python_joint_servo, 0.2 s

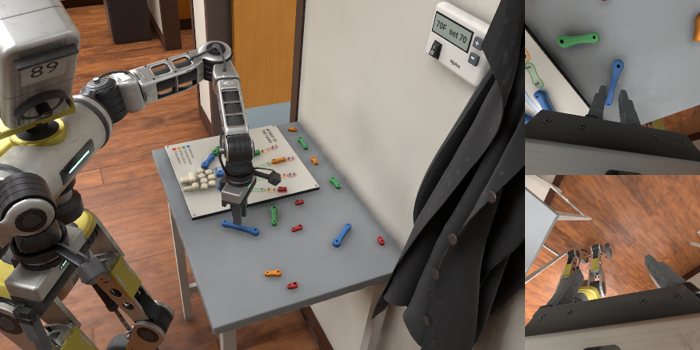R joints 6 113 28 127 -51 101 -135, 265 -305 295, 0 0 -100, 0 -100 0, 110. L joints 99 50 -112 117 -91 74 60, 383 196 49, 0 0 -100, -10 -99 0, 23. Torso joints 409. Base. Camera 644 -665 910, -18 76 -63, 97 24 1
right.servo_j([0.097, 1.969, 0.490, 2.211, -0.891, 1.756, -2.352])
right.gripper.move(0.110)
left.servo_j([1.733, 0.881, -1.961, 2.045, -1.597, 1.288, 1.045])
left.gripper.move(0.023)
torso.move(0.409)
base.move(0.000, 0.000, 0.000)

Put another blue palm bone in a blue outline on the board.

right.servo_j([0.097, 1.968, 0.490, 2.211, -0.891, 1.756, -2.352])
left.servo_j([1.718, 0.876, -1.966, 2.041, -1.611, 1.275, 1.045])
